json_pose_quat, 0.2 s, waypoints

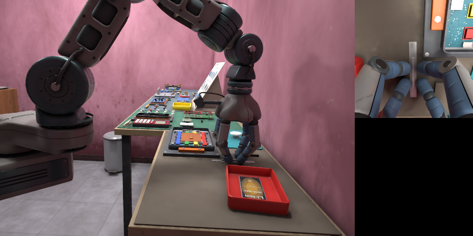R 475 -342 18, 0 0 -100, 100 2 0, 22, tips 0 -20 158, 21 0 158, 0 20 158, -20 0 157. Base. Camera -26 -689 240, 64 74 -21, 76 -65 3
{"arm": {"position": [0.475, -0.342, 0.018], "rotation": [0.002, -0.699, -0.716, -0.001], "gripper": 0.022, "thumb": [0.000, -0.020, 0.158], "index": [0.021, 0.000, 0.158], "middle": [0.000, 0.020, 0.158], "ring": [-0.020, 0.000, 0.157]}, "base": [0.000, 0.000, 0.000]}

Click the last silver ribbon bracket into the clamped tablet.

{"arm": {"position": [0.475, -0.342, 0.014], "middle": [0.000, 0.021, 0.158], "ring": [-0.021, 0.000, 0.157]}}
